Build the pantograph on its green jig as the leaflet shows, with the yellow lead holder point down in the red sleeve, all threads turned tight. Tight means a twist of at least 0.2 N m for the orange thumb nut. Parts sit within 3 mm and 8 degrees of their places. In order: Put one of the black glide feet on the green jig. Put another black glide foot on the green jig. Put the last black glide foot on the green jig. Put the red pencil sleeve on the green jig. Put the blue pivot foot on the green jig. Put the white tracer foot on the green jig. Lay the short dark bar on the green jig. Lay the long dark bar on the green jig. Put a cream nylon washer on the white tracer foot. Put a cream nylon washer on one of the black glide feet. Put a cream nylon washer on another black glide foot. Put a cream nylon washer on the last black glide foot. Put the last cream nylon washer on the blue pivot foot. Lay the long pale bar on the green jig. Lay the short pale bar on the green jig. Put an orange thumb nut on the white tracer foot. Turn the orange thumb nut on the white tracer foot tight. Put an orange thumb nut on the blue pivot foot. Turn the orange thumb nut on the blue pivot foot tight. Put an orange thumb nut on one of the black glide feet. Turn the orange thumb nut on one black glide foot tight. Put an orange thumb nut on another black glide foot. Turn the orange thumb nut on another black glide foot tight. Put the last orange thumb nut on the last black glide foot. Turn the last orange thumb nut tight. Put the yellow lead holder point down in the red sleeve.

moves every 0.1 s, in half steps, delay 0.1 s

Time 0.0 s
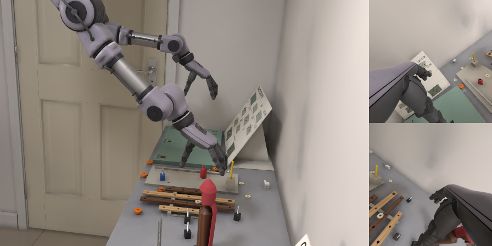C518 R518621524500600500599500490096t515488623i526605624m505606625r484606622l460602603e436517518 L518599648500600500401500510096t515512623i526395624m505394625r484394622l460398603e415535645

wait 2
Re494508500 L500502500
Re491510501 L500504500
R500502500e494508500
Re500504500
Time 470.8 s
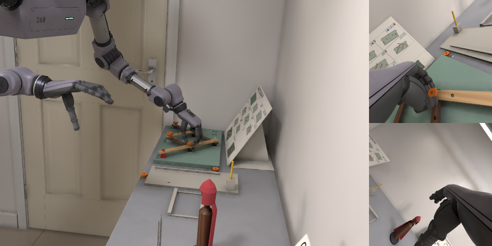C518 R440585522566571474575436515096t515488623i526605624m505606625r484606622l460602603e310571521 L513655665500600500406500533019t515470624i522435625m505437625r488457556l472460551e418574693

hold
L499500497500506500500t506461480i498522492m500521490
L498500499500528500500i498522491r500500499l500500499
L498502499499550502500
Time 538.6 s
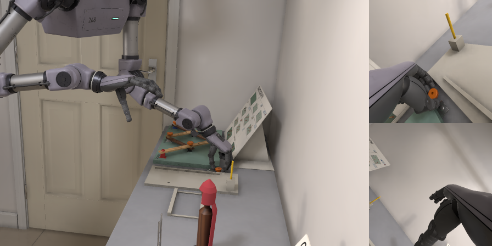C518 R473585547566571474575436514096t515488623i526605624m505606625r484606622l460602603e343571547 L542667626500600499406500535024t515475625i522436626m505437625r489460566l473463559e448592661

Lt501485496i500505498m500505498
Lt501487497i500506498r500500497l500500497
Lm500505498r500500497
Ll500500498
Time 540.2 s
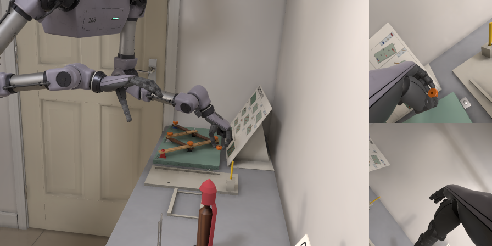C518 R473585547566571474575436514096t515488623i526605624m505606625r484606622l460602603e343571547 L542649641501600498400501504019t515471624i522436625m505438625r488458556l472461551e441592669

hold
L501500498
hold
hold
hold
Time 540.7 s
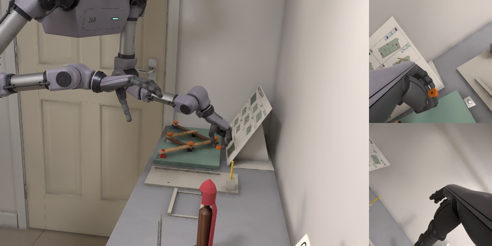C518 R473585547566571474575436514096t515488623i526605624m505606625r484606622l460602603e343571547 L542649643501600499400501500019t515471624i522436625m505438625r488458556l472461551e441592670

B501499504
B506495516
B512489532
B518483548
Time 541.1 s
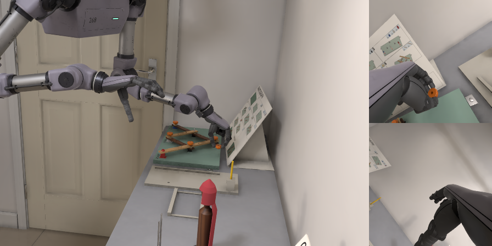C518 R476585548566571476575436517096t515488623i526605624m505606625r484606622l460602603e345571545 L542650646500600500400500497019t515471624i522436625m505438625r488458556l472461551e441592670

B522480560
B525478568
B526477570
B525478568
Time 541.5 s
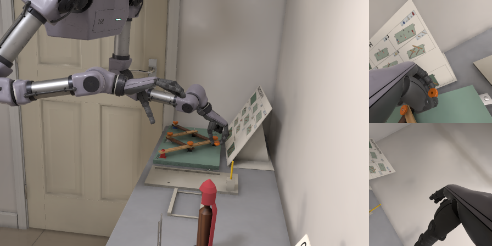C518 R493585548570571488571436530096t515488623i526605624m505606625r484606622l460602603e362571524 L540649656501600499402500479019t515471624i522436625m505438625r488458556l472461551e437592663

B522481558
B517485546
Lt502489497r500499500l500499500 B511489532
B505495514
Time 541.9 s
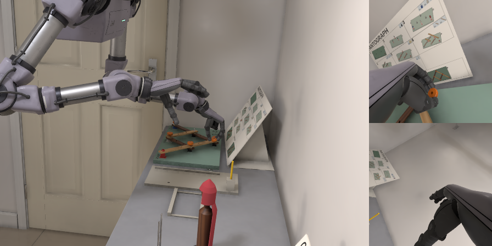C518 R508585551571571499565436541096t515488623i526605624m505606625r484606622l460602603e385571505 L538649665501600499407501464019t515471624i522436625m505438625r488458556l472461551e434592655

hold
hold
hold
hold
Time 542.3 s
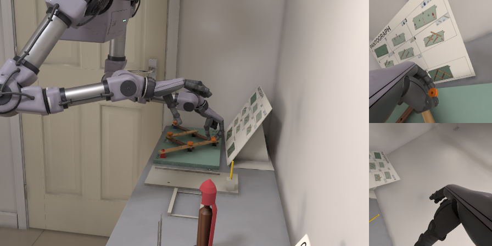C518 R509585551571571500564436542096t515488623i526605624m505606625r484606622l460602603e389571502 L537649666501600500407501462019t516471624i522436625m505438625r488457556l472460551e434592653

hold
hold
L491484522500488500500
L483470547500472500500
L472468575500454500500
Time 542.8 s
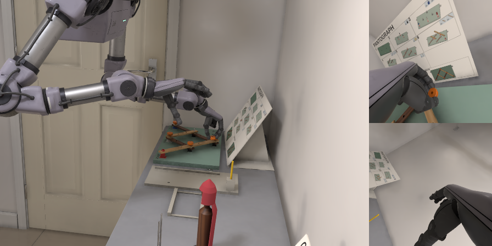C518 R509585551571571500564436542096t515488623i526605624m505606625r484606622l460602603e389571502 L536647669501600499410501457019t516471624i522436625m505438625r488457556l472460551e433592654

L464476593502440501500
L459484602502434501500
L457488606502432501500
L455494609501430503500
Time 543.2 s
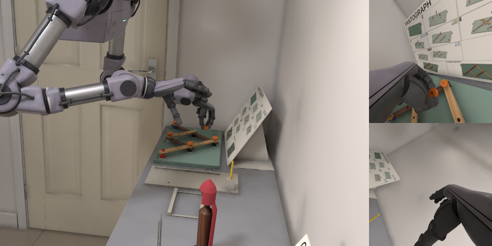C518 R509585551571571500564436542096t515488623i526605624m505606625r484606622l460602603e389571502 L528643688501600500436500423019t516471624i522436625m505438625r488457556l472460551e430591665

L459500606501432503500
L463504595501438503500
L468508578501448503500
L479520552501466503500
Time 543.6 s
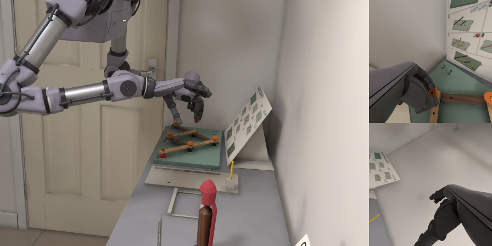C518 R509585551571571501564436542096t515488623i526605624m505606625r484606622l460602603e389571502 L520643709500600500477500403019t516471624i522436625m505438625r488457556l472460551e431587680

L489530526502482501500
L497522507
hold
hold
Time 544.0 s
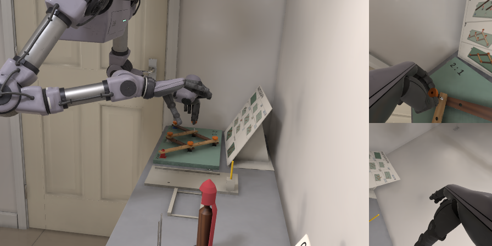C518 R509585551571571500564436542096t515488623i526605624m505606625r484606622l460602603e389571502 L518647714500600500489500401019t516471624i522436625m505438625r488457556l472460551e434586683

L500500500
hold
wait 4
L502510496
L506520491
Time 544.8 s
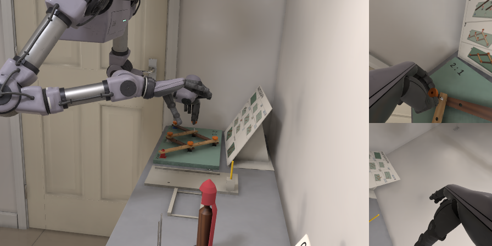C518 R509585551571571500564436542096t515488623i526605624m505606625r484606622l460602603e389571502 L518647714500600501489501401019t516471624i522436625m505438625r488457556l472460551e434586682

L506522490498500499500
L504518495
L499512502
L499506502
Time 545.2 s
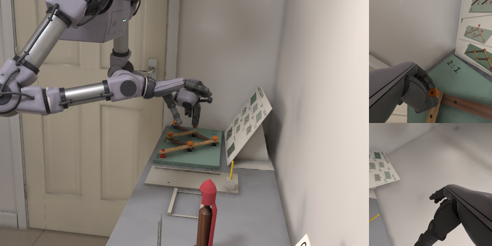C518 R509585551571571500564436542096t515488623i526605624m505606625r484606622l460602603e389571502 L519652713500600500489500401019t516471624i522436625m505438625r488457556l472460551e435587680

L499504502t500489498m500505498
L499504502
L499506502
L500508500
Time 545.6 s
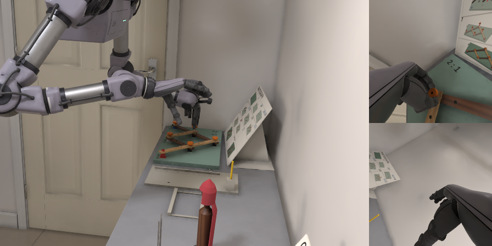C518 R509585551571571500564436542096t515488623i526605624m505606625r484606622l460602603e389571502 L518652713500600500489500401019t515471625i522436625m505438625r488457556l472460551e435587680

L501508498
L501508498
L500506500
hold
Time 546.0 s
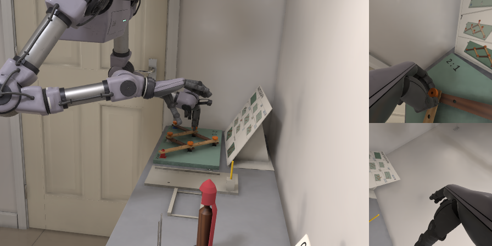C518 R509585551571571500564436542096t515488623i526605624m505606625r484606622l460602603e389571502 L518654713500600500489500401019t515471625i522436625m505438625r488457556l472460551e436588679

hold
L500500500500506500500
L500502500500542500500
L497504501500580500500
L497504501500600500500
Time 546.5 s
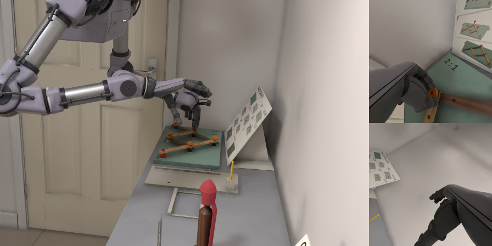C518 R509585551571571500564436542096t515488623i526605624m505606625r484606622l460602603e389571502 L519655713500600500478500402019t515471625i522436625m505438625r488457556l472460551e433587680

L500502500498604499500
L500502500498606499500
L497502501498606499500
L498502499498606499500
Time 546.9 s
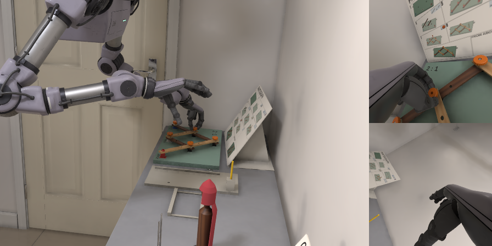C518 R509585551571571501564436542096t515488623i526605624m505606625r484606622l460602603e389571502 L519655713499600500418499443019t515471625i522437625m505438624r488457556l472460551e422579694

L500500500496604498500
L499500502496600500500
L499502502493594501500
L499502497493598501500
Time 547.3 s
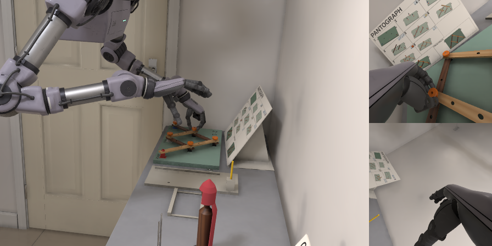C518 R509585551571571500564436542096t515488623i526605624m505606625r484606622l460602603e389571502 L518655713499600500401499514019t515471625i522436625m505438624r488457556l472460551e424568710

L498500499499610497500
L499500497500614496500
L501500498498610499500
L501500498497606501500
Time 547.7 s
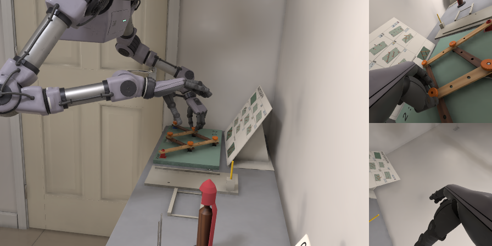C518 R509585551571571500564436542096t515488623i526605624m505606625r484606622l460602603e389571502 L518655713500600501438499578019t515471625i522436625m505438624r488457556l472460551e439564716

L501502498497604501500
L498502499499604502500
L499502497501606503500
L499502497501608503500
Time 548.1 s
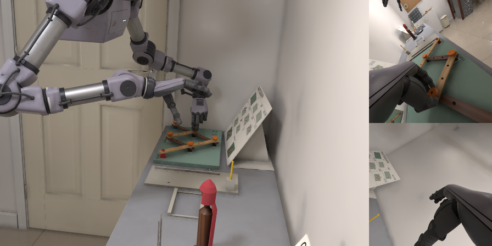C518 R509585551571571500564436542096t515488623i526605624m505606625r484606622l460602603e389571502 L518655713501600500508500600019t515471625i522436625m505438624r488457556l472460551e459570707

L499500497501604503500
L499500497500596504500
L499500497500564504500
hold
